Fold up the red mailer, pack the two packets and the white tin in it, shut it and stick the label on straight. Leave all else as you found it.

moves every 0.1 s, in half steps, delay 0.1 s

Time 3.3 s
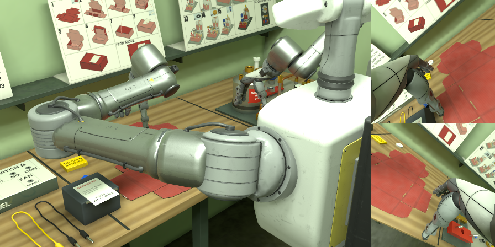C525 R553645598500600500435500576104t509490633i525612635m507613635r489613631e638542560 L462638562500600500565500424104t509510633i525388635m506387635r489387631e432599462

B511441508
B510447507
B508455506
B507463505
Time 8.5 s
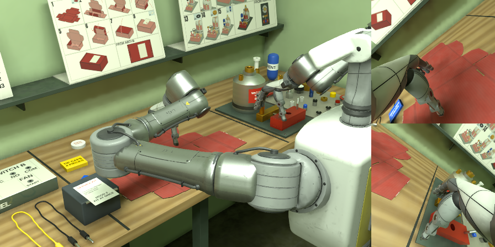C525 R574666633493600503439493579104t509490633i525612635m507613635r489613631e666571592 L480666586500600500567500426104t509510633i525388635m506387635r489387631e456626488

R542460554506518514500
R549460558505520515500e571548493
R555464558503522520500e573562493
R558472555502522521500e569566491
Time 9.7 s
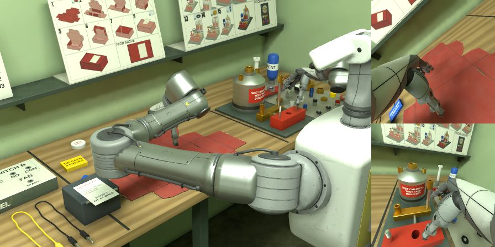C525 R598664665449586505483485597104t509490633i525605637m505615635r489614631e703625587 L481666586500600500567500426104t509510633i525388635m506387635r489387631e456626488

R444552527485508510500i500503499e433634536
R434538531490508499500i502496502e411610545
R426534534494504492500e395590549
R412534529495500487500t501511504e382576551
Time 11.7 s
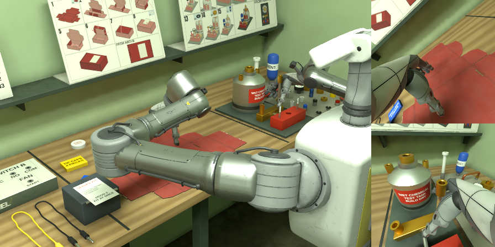C525 R585671675446584493488501599103t509492634i531610635m506613635r489614631e682656599 L481666586500600500567500426104t509510633i525388635m506387635r489387631e456626488

R525450496i495502499
R524444495t500499500
R527436492i499504499
R531428491
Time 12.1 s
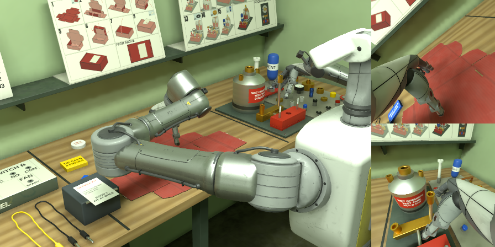C525 R591660674446584493488501599104t509490633i525608636m506613635r489614631e686650599 L481666586500600500567500426104t509510633i525388635m506387635r489387631e456626488

R535422489
R536420488
R535422478
R534428464
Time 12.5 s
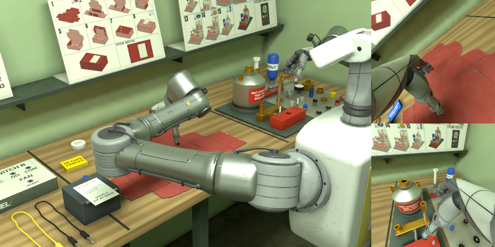C525 R598644672446584493488501599104t509490633i525612635m506613635r489614631e691640598 L481666586500600500567500426104t509510633i525388635m506387635r489387631e456626488

R535436448
R534442435
R532446428
R532448428
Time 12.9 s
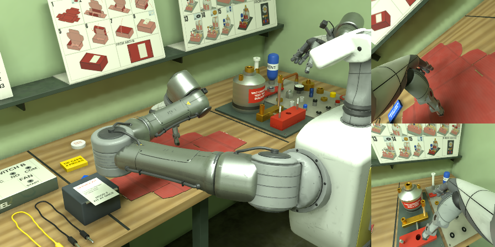C525 R606631661446584494489500599104t509490633i525612635m506613635r489614631e698635593 L481666586500600500567500426104t509510633i525388635m506387635r489387631e456626488

R520466453
R507486481
hold
R500500497
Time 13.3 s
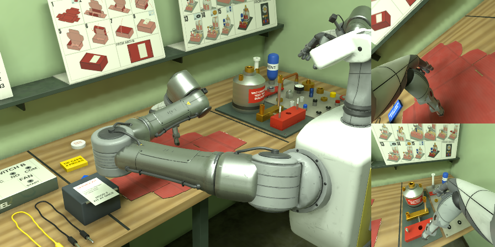C525 R609625653446584493488501599104t509490633i525612635m506613635r489614631e700635590 L481666586500600500567500426104t509510633i525388635m506387635r489387631e456626488

hold
Ri499501500m500494500r500499500
Ri496501500m499470495r499480501
Ri493500499m499444474r499448488
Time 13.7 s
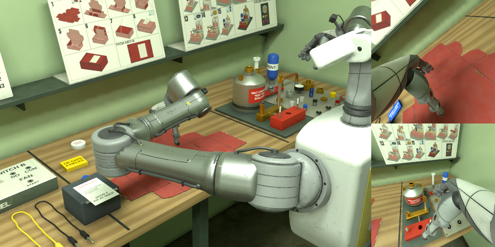C525 R610625653446584493488501599104t509490633i524612635m506608635r489612632e700635590 L481666586500600500567500426104t509510633i525388635m506387635r489387631e456626488

Ri493500500m500447455r500435456
Rm502470455r501457447
Rr502485461
hold
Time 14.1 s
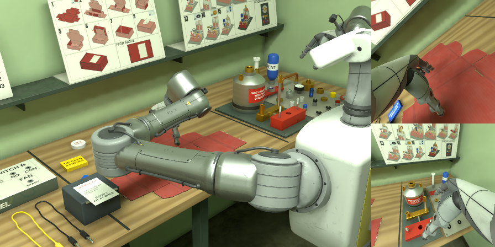C525 R610625653446584493488501599074t509490633i517612634m506548586r489543583e700635590 L481666586500600500567500426104t509510633i525388635m506387635r489387631e456626488

Rm501500497r500499493
Rr500501495
R484500491501496499500m500500499 L505498494500508503500t500497501i500503501m500503500r500503500
R443504476504482493500 L519500488502526510500t501494501i500506501m500506500r500506500
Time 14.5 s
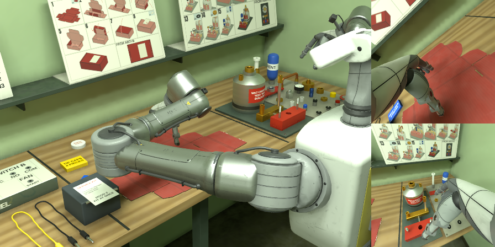C525 R609625653447584493488501599074t509490633i516612634m507547581r489543572e700635590 L481666586500600500566500425104t509510633i525388635m506388635r489387631e456626488

R408508463507468487500 L529502481503540514500t501491500i500509500m500509500r500509500
R397508458508464486500 L532502478503546514500t502490500i500509500m500510500r500510500
R397510458510464487500e461438532 L535500478502546516500t502491499i500509499m500510500r500510500
R400510457508464488500e446464543 L535500478502546516500t502491500i500510500m500511500r500510500
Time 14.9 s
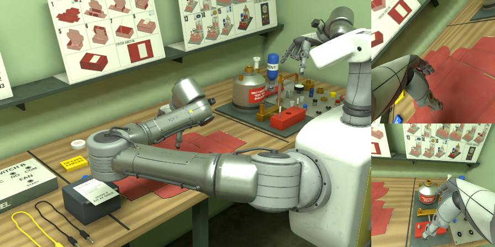C525 R590628646458590486466499594074t509490633i516612634m507547580r489543571e696624595 L487666583489599503541507409083t511498634i525399636m506399635r489398631e454627484

R400510460507464490500e424504557 L533502479503548514500t501495500i500510500m500511500r500510500
R397512460508464488500 L533502479503548514500t501495500i500505500m500505500r500505500
R393516462508464488500 L535502478502546516500t501496500i500504500m500503500r500504500
R394518466508464488500 L532500478502546516500t500500501i500500499m500501500
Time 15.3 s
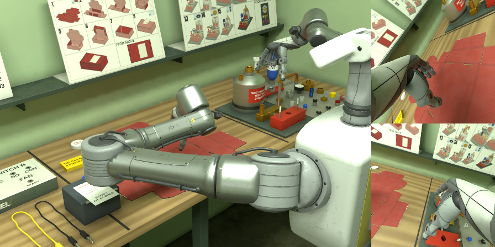C525 R569632638472594481442499581074t509490633i516612634m507547580r489543571e681622606 L494667579479597510505512401065t512490634i525410636m506410635r489409631e452626478

R396522473508470488500t501505501i500492502 L532500478503546514500t500494500i500504500m500503500
R399526479505484489500t501508501i500489502 L533502476503546514500t500499500i500501500m500501500e492488476
R401530486503498489500t502510501i500487501 L533504476502548516500i500501501m500501500
R402536496503510489500t502510500i500489499 L532506478500548514500t500501500i500499500m500499500
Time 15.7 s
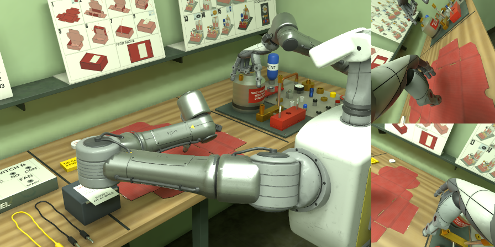C525 R547637633485597481428503570062t510497634i517603636m507547580r489543571e656628617 L501667575473594521470512406059t512487634i525412635m506412635r489411631e450625473

R404542503503516489500t502509499i500490496 L528512479502542513500t500499500
R404544508501516490500t502509496i500491493 L521520484503530508500t500499500
R404546511501516490500t502509493i500491490 L512534490500518506500
R403550513503518489500t502509491i499496495 L505548494499508501500
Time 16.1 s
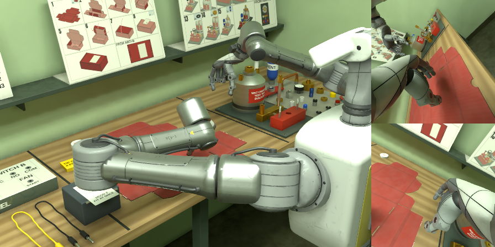C525 R526647635492598482436509576041t512510632i517588630m507547580r489543571e632631620 L507671572471591530444509418060t512487634i525412635m506411635r489411631e449624470

R404550514504518490500t502507493i500496495 L501554499
R406550515504516490500i500497498 L500552497
R406550515503516489500t500502497 L503544497
R404550517503518489500t500501499 L501532499
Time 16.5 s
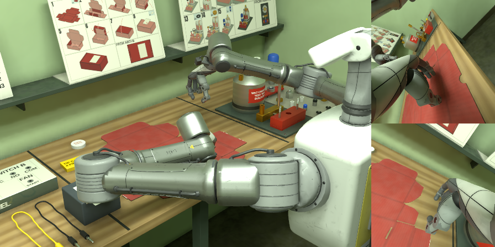C525 R505658638500599483446514583030t514518623i516582624m507547580r489543571e607633617 L507682572472591530442509419060t512487634i525412635m506411635r489411631e450632469

R404550517504518490500t500502500 L501522499
R404550517504516490500t500502503i501495499m500500499 L500516497
R420544515504514493500t500499500i500499500m500500499
R459524508t500500499i500501500m500499500
